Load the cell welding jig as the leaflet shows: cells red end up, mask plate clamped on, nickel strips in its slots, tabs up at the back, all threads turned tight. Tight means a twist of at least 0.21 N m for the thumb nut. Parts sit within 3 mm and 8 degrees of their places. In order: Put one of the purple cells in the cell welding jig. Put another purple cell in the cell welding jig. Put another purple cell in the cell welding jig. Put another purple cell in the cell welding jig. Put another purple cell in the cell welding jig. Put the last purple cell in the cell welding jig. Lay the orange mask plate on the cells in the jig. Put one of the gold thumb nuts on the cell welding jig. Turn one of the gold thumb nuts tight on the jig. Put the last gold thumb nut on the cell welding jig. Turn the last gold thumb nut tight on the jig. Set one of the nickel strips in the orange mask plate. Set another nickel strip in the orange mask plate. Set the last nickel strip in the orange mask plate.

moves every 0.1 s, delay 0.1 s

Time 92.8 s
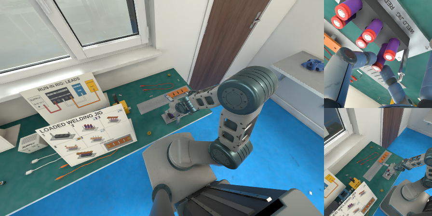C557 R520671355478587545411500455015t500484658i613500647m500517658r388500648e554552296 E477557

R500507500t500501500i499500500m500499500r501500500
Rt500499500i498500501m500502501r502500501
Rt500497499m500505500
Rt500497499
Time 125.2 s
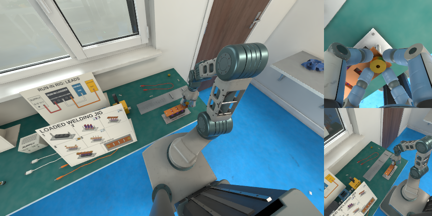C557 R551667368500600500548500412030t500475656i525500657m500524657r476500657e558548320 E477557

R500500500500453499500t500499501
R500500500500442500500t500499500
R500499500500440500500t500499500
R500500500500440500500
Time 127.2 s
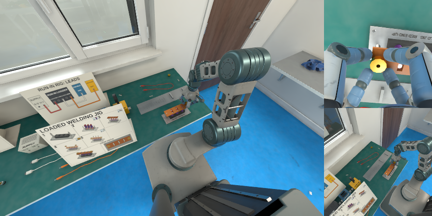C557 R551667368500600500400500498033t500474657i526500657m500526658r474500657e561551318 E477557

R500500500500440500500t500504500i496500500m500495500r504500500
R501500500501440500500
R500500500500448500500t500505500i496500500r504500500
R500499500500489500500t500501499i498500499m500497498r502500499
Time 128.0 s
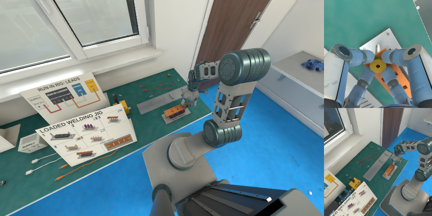C557 R550667368500600500410500457023t500479656i521500656m500521656r479500656e561551318 E477557

R500499500500560500500
R500499500500560500500m500487494
R500499500500560500500e501501499
R500499500500561500500
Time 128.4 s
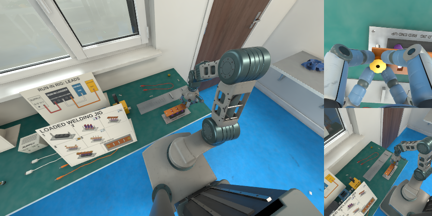C558 R551667368500600500410500544022t500479656i521500656m500520657r479500656e561550318 E477557

R500499500500561500500
R500499500500560500500
R500499500500560500500
R500499500500560501500
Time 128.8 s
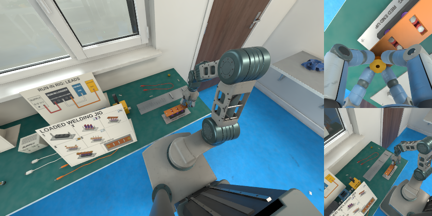C558 R551667368500600500478500597022t500479656i521500656m500520657r479500656e560550319 E477557

R500499500500560501500
R500499500500560500500e500500499
R500499500500560500500
R500499500500560500500
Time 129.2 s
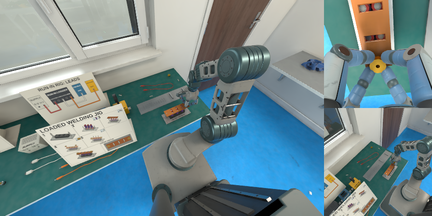C558 R551667368500600500562500579022t500479656i521500656m500520657r479500656e560550319 E477557

R500499500500560500500
R500499500500560500500
R500499500500561500500
R500499500500561500500e500500499
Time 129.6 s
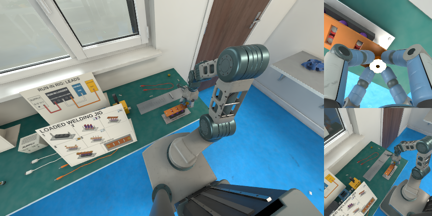C557 R551667368500600500600500502022t500479656i521500656m500520657r479500656e558549320 E477557

R500499500500560500500t500505498i491500496m500490495r509500496
R500498500501560500500t500502500i497500499m500497499r503500499
R500499500500556500500t500499500i501500500m500501500r499500500
R500499500500535500500t500498500i502500500m500502500r498500500
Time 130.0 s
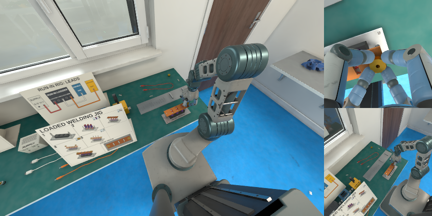C558 R551667368500600500565500424024t500479656i521500657m500521657r479500656e558548320 E477557

R500499500500513500500
hold
hold
R500500500500475500500
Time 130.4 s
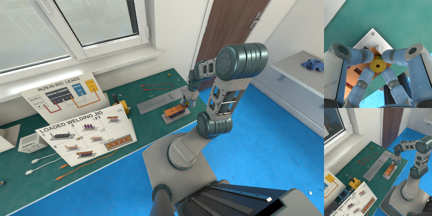C557 R551667368500600500547500412027t500477656i523500656m500523657r477500656e558548320 E477557

R500500500500450500500
R500500500500440500500
R500500500500440500500
R500500500500440500500t500499500i502500500m500502500r499500500
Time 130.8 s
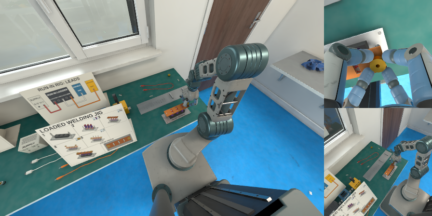C557 R551667368500600500592500462027t500477656i523500656m500523657r477500656e558548319 E477557

R500500500500440500500
R500500500500440500500m500502500r499500500
R500500500500440500500t500499501i501500501r498500501e505503498
R500500500500440500500t500498501i501500501m500501501
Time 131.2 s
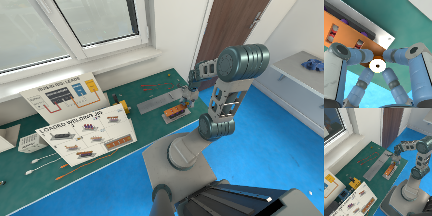C558 R551667368500600500588500548030t500476656i525500656m500525657r476500657e560549319 E477557

R500500499500440500500i501500501
R499500501500440500500i501500500m500501500
R500500501500440500500i501500500r499500500
R500500500500440500500
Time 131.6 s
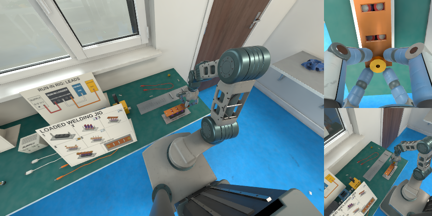C558 R551667368500600500519500598033t500474657i526500657m500526657r474500657e560550319 E477557

R500500500500440500500
R500500500500440500500
R500500500500440500500
R500500500500440500500e502503498
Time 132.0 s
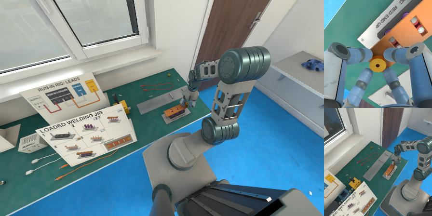C557 R551667368499600500435500576033t500474657i526500657m500526657r474500657e560550319 E477557

R500500500500440499500
R500499499500440499500
R499499500500440500500
R500500500500439500500
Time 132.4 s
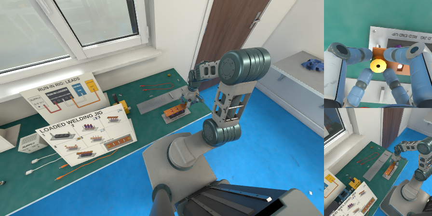C558 R551667368500600500400500498033t500474657i526500657m500526657r474500657e561551318 E477557

R501500500500440500500t500504500i495500500m500496500r505500500
R500500500500440500500
R500500500500448500500t500505500i495500500m500496500r505500500
R500500500501489500500t500501499i498500499m500498499r502500499
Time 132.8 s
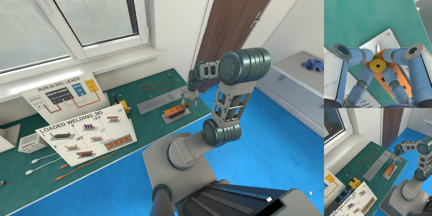C557 R551667368500600499438500421027t500477657i523500657m500523657r477500657e561551318 E477557

R500500500501534500500t500504498i493500497m500493497r507500497e501502498
R500500500500556500500t500507496i487500494m500488494r513500494
R500500500500560500500t500508496i486500493m500487494r514500493
R500500500500561500500
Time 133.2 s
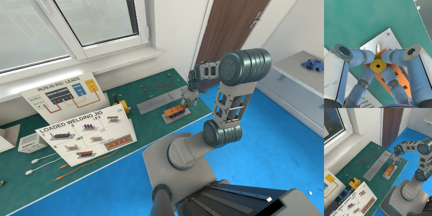C557 R551667368500600500410500457023t500479656i521500657m500521656r479500657e561551318 E477557

R500499500500561500500
R500499500500560500500
R500499500500560500500
R500499500500560500500e501501500
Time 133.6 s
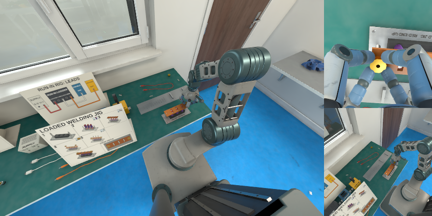C558 R551667368500600500410500544022t500480656i521500657m500521656r479500657e560550318 E477557

R500499500500560501500
R500499500500560501500
R500499501500561500500
R500499500500561500500
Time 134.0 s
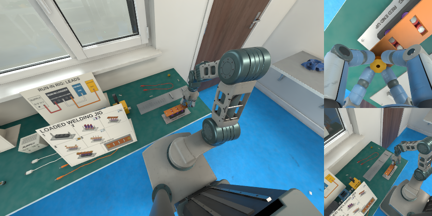C558 R551667368500600500477500597022t500479656i521500657m500521656r480500656e560550319 E477557

R500499500500560500500
R500499501500560500500
R500499500500560500500e501500498
R500499500500560500500
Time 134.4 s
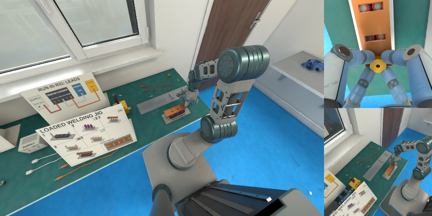C558 R551667368500600500562500579022t500479656i521500656m500521656r479500657e560550319 E477557

R500499500500560501500
R500499501500560500500
R500498500501560500500
R500499500501561500500
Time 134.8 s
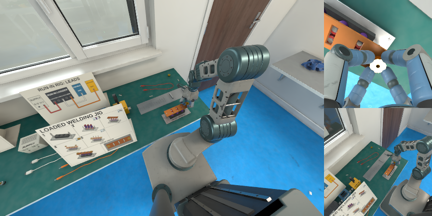C557 R551667368500600500600500502022t500479656i521500656m500521656r479500657e559549320 E477557

R500499500500561500500t500505498i490500496m500491496r510500496
R500499500500560500500t500502500i497500499m500497499r503500499
R500499500500556500500t500499500i501500500m500501500r499500500e500500499
R500499500500535500500t500498500i502500500m500502500r498500500
